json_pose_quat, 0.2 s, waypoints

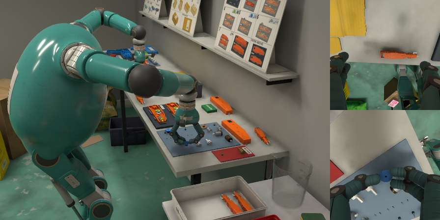R 395 -337 28, 0 0 -100, -86 51 0, 15, tips 0 -16 129, 12 16 131, -12 16 131. L 368 272 106, -1 0 -100, 0 -100 0, 126, tips 0 75 145, 12 -74 147, -12 -74 147. Base. Camera -22 -1415 661, 27 88 -39, 95 -30 -2
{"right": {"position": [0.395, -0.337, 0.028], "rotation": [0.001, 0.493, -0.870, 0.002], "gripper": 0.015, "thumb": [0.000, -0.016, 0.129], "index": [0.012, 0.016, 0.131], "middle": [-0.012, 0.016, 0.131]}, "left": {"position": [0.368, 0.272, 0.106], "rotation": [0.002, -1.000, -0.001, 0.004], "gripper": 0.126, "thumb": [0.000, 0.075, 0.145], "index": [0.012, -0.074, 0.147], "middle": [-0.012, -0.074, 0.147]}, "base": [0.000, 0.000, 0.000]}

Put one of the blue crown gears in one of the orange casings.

{"right": {"position": [0.409, -0.258, 0.058], "rotation": [0.000, 0.542, -0.840, 0.002], "gripper": 0.000, "thumb": [0.000, -0.013, 0.127], "index": [0.012, 0.013, 0.129], "middle": [-0.012, 0.013, 0.129]}, "left": {"position": [0.367, 0.272, 0.106], "rotation": [0.000, -1.000, 0.000, 0.000]}}
